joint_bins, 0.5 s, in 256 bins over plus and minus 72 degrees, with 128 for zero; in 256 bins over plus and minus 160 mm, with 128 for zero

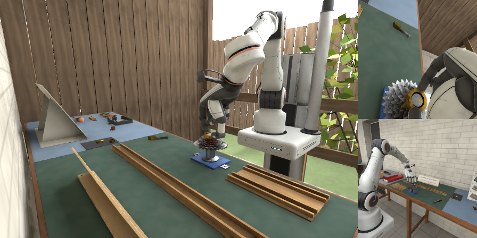R joints -19 24 90 -63 111 101, 572 57 92, 1 0 -100, -38 -93 0, 21, tips 22 37 155, 24 96 156, 9 64 89, -14 60 80, -31 60 73. Torso joints 459. Base. Camera 1059 499 302, -60 -77 -22, -78 62 -2

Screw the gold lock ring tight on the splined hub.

147 149 96 146 175 175 12 128 128 128 128 128 128 128 128 128 128 128 128 128 128 128 128 128 128 128
